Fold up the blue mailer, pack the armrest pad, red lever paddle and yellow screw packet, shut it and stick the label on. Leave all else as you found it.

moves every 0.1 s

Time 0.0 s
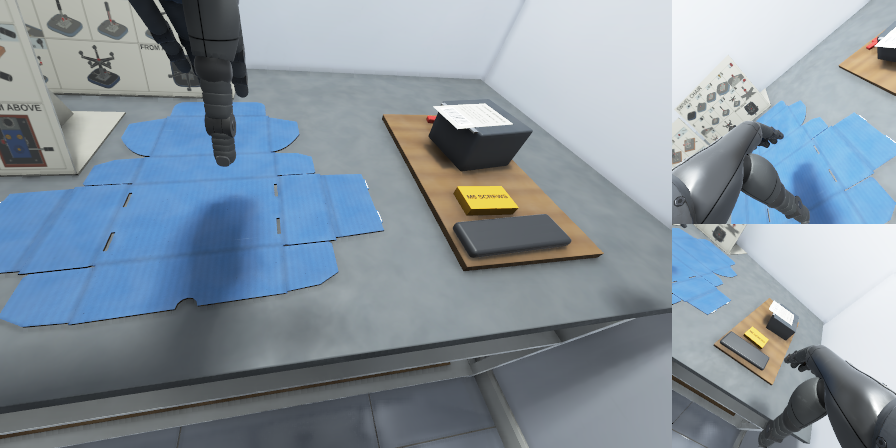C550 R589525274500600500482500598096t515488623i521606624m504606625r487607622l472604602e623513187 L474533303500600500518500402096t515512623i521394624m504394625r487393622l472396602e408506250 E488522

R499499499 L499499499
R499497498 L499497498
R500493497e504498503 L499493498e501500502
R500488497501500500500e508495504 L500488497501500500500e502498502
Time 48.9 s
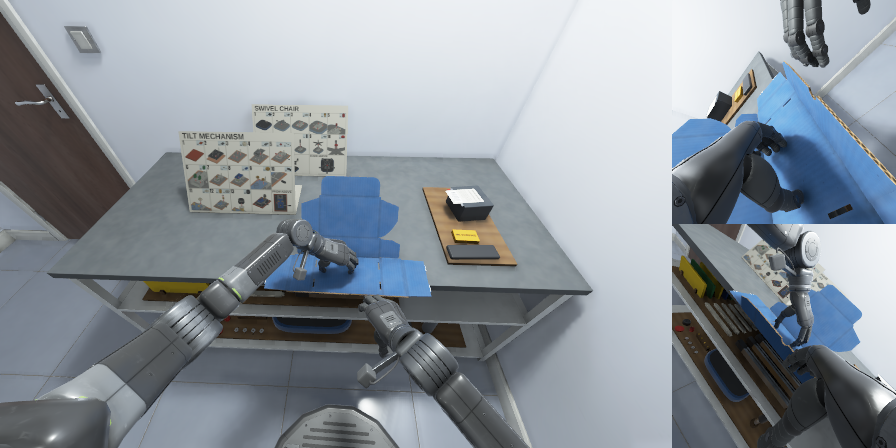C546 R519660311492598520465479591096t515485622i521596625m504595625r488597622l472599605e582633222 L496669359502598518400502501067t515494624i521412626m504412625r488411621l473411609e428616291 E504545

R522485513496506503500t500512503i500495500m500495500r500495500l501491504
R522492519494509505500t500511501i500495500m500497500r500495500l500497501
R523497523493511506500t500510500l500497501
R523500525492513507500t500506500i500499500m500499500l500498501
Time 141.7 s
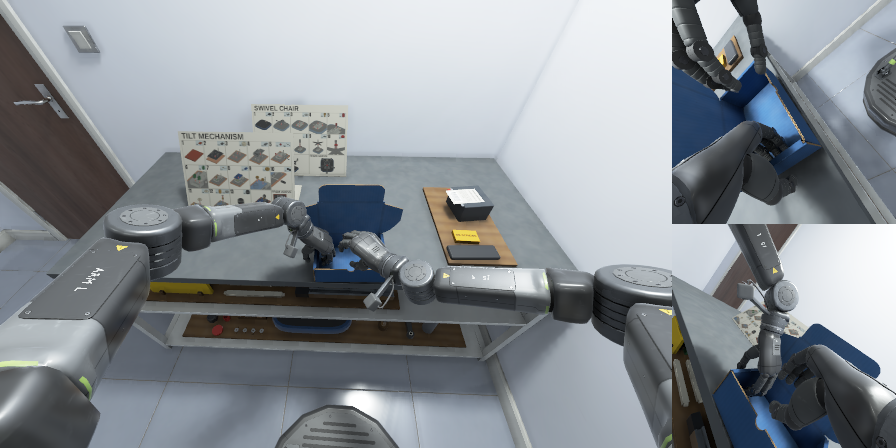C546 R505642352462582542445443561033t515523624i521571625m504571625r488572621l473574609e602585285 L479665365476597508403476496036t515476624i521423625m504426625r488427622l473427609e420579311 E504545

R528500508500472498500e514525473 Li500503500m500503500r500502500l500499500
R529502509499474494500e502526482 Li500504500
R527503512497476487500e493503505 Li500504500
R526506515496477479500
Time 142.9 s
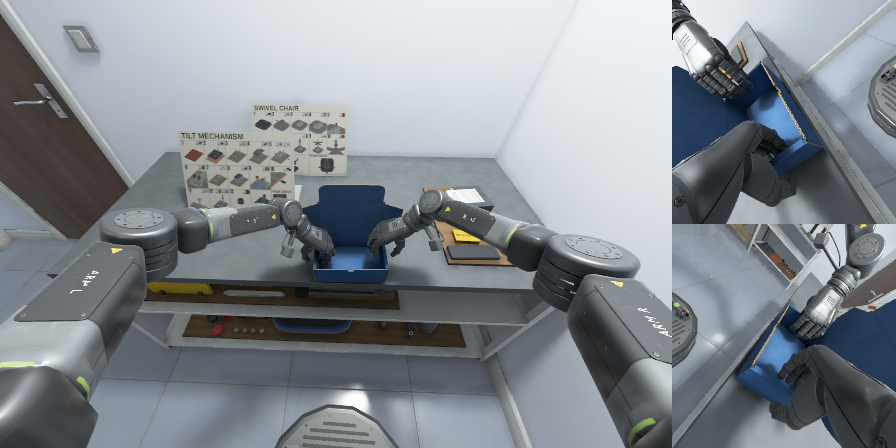C546 R533659365501600508400501502033t515523624i521571625m504571625r488572621l473574609e584583297 L479665365483598508401484495033t515477624i521429626m504429625r488429622l473427609e418581309 E504545

R499520498 L501498498500499486500
R499512498 L500498499500499490500
R500505499 L501498500500500495500
hold
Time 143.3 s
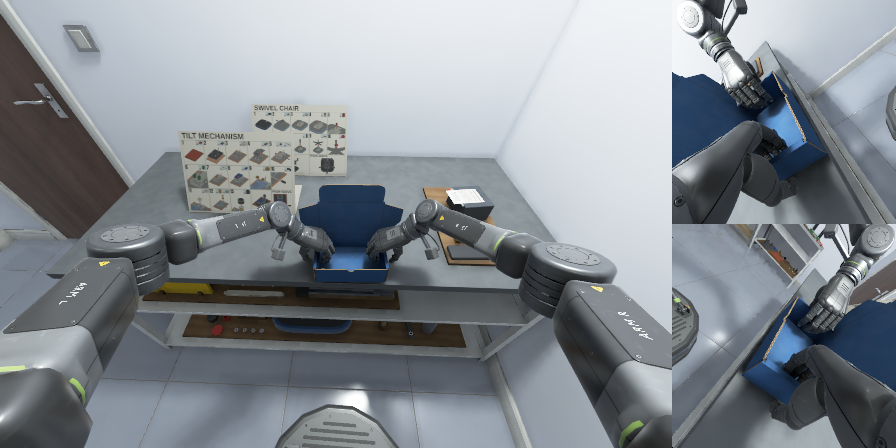C546 R533665365502600508400502502033t515523624i521571625m504571625r488572621l473574609e581587297 L480665365499600508400499494033t515477624i521429626m504429625r488429622l473426609e414585306 E504545

hold
hold
hold
hold
L499499497
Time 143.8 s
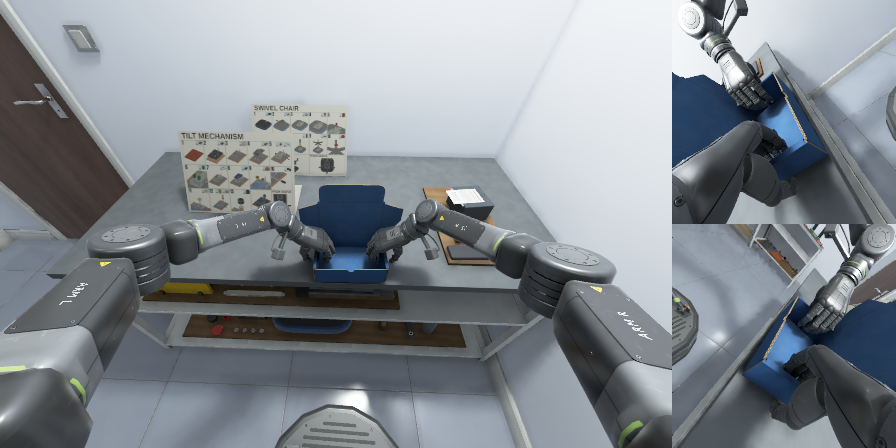C546 R533665365502600508400501502033t515523624i521571625m504571625r488572621l473574609e581587297 L480665365499600508400499495033t515477624i521429626m504429625r488429622l473426609e414585306 E504545

R499498498 L499498497
L499498498
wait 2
Rt500503500i500497500m500498500r500498500l500497500 Lt500499501i500503500m500503500r500503500l500503500
Rt500505500i500495500m500496500r500496500l500495500 Lt500497501i500506500m500505500r500505500l500505500
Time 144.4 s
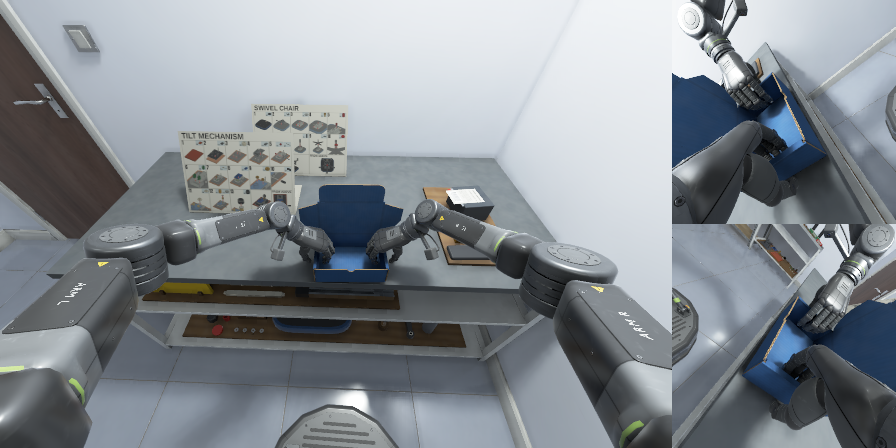C546 R532665365502600508400501502033t515523624i521570625m504571625r488572621l473573609e581587297 L480664364499600508400499495033t515477624i521429626m504429625r488429622l473427609e413585306 E504545

R499498499501500501500i500495500m500496500l500495500 L499499499501500499500t500496500m500505500r500505500l500505500
Rt500504500i500495500m500496500r500496500l500495500 Lt500494500i500506500m500505500r500505500l500505500
R499498498500501500500t500504500i500495500m500496500r500496500l500495500 L499499499500501500500t500494500i500506500m500505500r500505500l500505500
R499497498500501500500i500495500m500496500r500496500l500495500 L499498499500501500500i500506500m500505500r500505500l500505500
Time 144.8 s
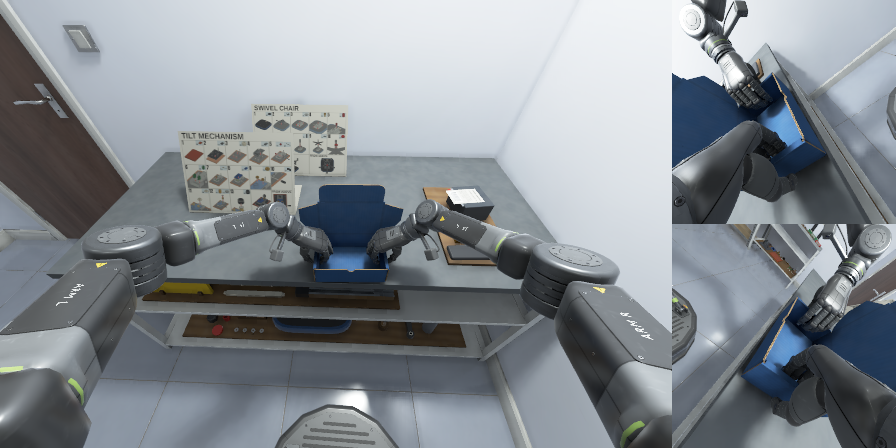C546 R532665365501600508400501503021t515529624i521564626m504566625r488566621l473567609e582587297 L480665364499600509400500495020t515471625i521437626m504436625r488436622l473434609e413585306 E504545

Rt500504500i500494500m500496500r500496500l500495500 Lt500495500i500506500m500505500r500505500l500505500
R500498499t499504500i500494500m500496500r500496500l500495500 Lt500495500i500506500m500505500r500505500l500505500
R499497499500501501500i500494500m500496500r500496500l500495500 L499498500500501499500t500495500i500506500m500505500r500505500l500505500
R499496499t500504500i500497500m500496500r500496500l500495500 L499497500t500495500i500505500m500505500r500505500l500505500
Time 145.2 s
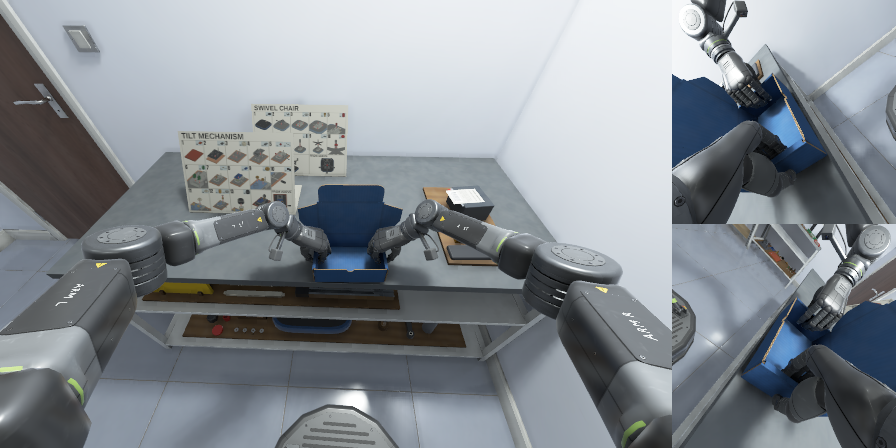C546 R532664365500600509400500503011t515533624i521558626m504561625r488561621l473560609e582586297 L479664364500600509400500496008t515466625i521443626m504442626r488441622l473440609e413586306 E504545

R500492498t500504500i500499499m500496500r500496500l500495500 L499493499t500499499i500503499m500501499r500501500l500505500
R500489498t500504500m500496500r500496500l500495500 L499489499t501492498i499505498m500501499r500502499l500506500
R501489499t500501500i500498499m500501500r500495500l500499500 L499488499t501486495i499508497m500502498r500503499l500503500
R501491499t501506498i499494499m500499499r500497500l501498499 L500491499t502481493i499510496m500504498r500503499
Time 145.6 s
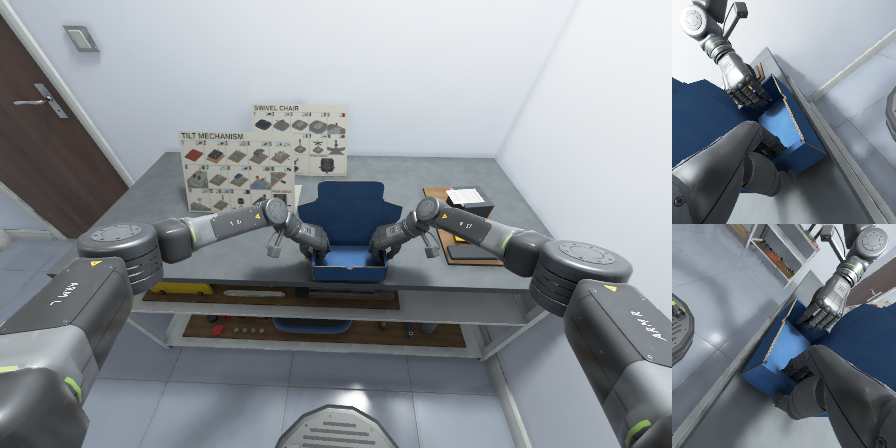C546 R531661364500600509400500504008t515535625i521558625m504558625r488558622l472557610e584585297 L479661364500600509400501497006t515465625i521445626m504443625r487443622l472444610e411584306 E504545

R501494499t501513495i499491497m500498498r500498499l501497499 L500494500l501503499
Rt502517493i499489496m500496498r500497499l501497499 Li499510496m500504499r500504499
Rl501498499
Rt502516494m500497499
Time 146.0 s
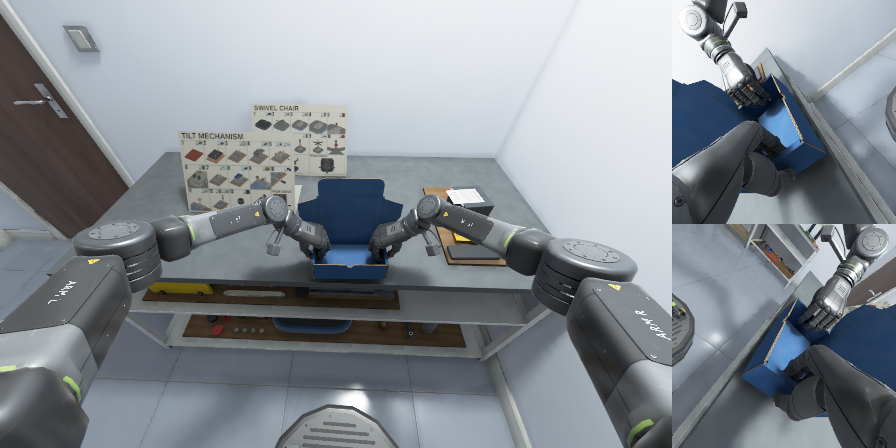C546 R531660364500600509400500504005t515536624i521556625m504557624r487557622l472557609e585584297 L480660364500600509400501497005t515464624i521445626m504444625r487443622l472443610e411583306 E504545

Ri500490497 Lr501504498l502503499 B501500500
Rr501496499 B507497502
Rl500499500 B519491504
L500500501 B532485507
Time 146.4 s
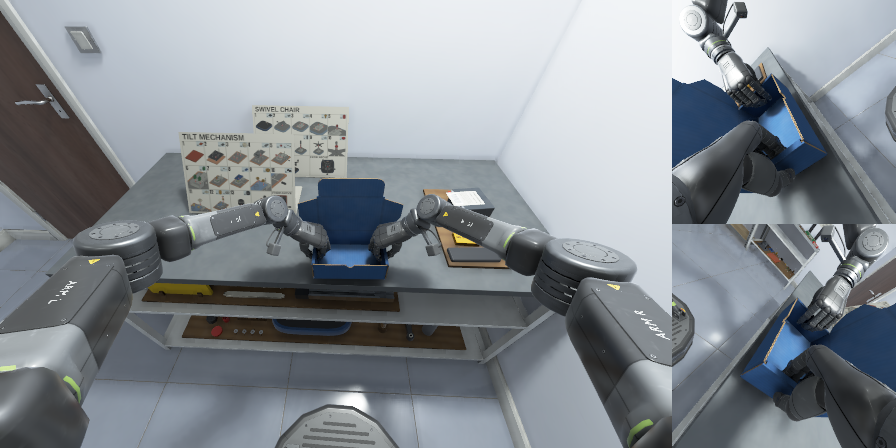C546 R532659365500600509400500503005t515536624i522556626m504557624r488557622l472557609e586584299 L480659366501600509400501497005t515464624i521445626m504444625r487443622l473443610e413583308 E504545

B542481509
B546480510
B544481510
B538483509
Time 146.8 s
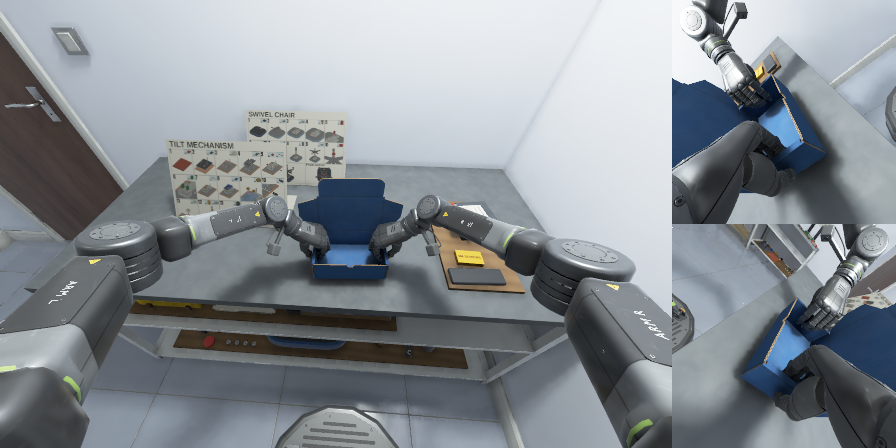C546 R531660364500600508400500504005t515536624i522556626m504557624r488557622l472557609e584584296 L479660364500600508400500497005t515464624i521445626m504444625r487443622l472443610e411583305 E504545

R498496496501500500500r500496498l501498499 B527488507
B514494503
hold
hold
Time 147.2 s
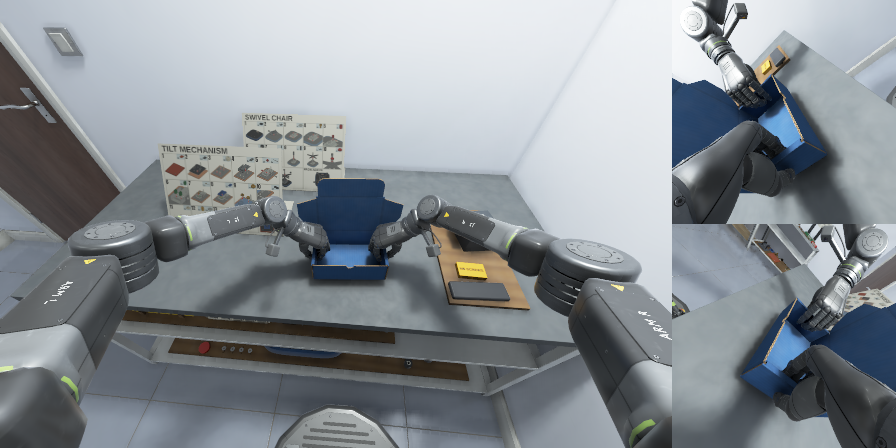C547 R531660363500600509400499503005t515536624i522555626m504557624r487557622l473557609e585583295 L479660363500600508400500497005t515464624i521445626m504444625r487443622l473443610e409583304 E504545

hold
Lt501483494l501503499
hold
hold
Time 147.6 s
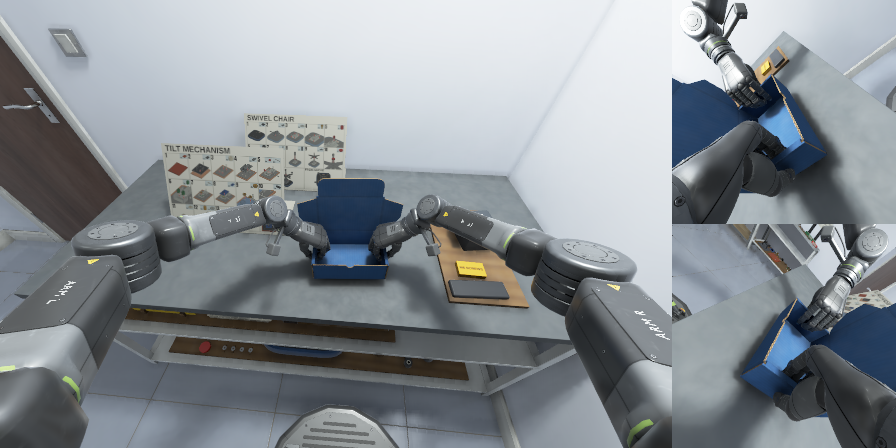C546 R531660364500600509400500503005t515536624i522555626m504557624r487557622l473557609e585584297 L479660364500600509400501497005t515464624i521445626m504444625r487443622l472444610e411583306 E504545

hold
hold
hold
hold
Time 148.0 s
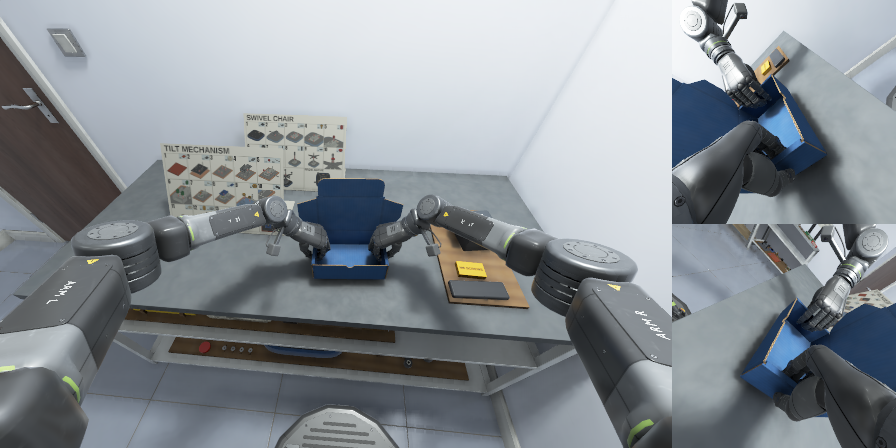C546 R531660364500600509400500503005t515536624i522555626m504557624r487557622l473557609e585584297 L479660364500600509400501497005t515464624i521445626m504444625r487443622l472444610e411583306 E504545

R500501499 L500501500500500500500
R500504500 L500504500
R501507500 L500507500
R501508500 L500509501
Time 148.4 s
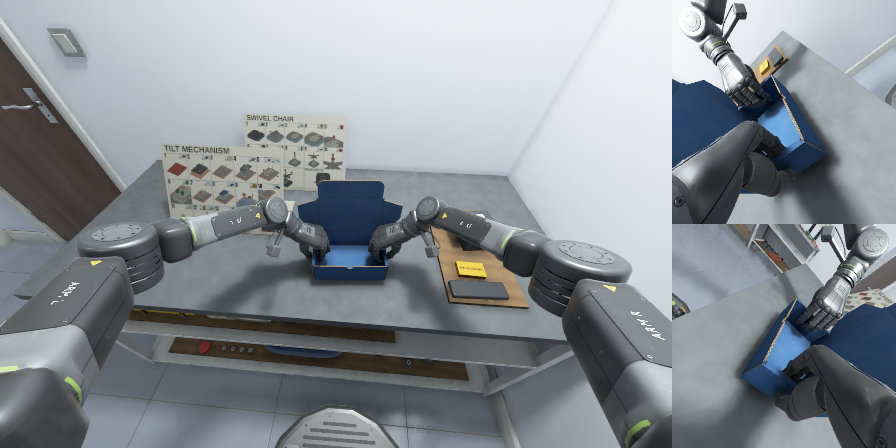C546 R531662364500600509400500503005t515536624i522555626m504557624r487557622l473557609e584585297 L479662364500600509400500498005t515464624i521445626m504444625r487444622l472444610e412584306 E504545

R500507500t501516495r501496498l500499500 L500508501
R500505500500501499500 L499505500
R500503499
L499500499500499501500
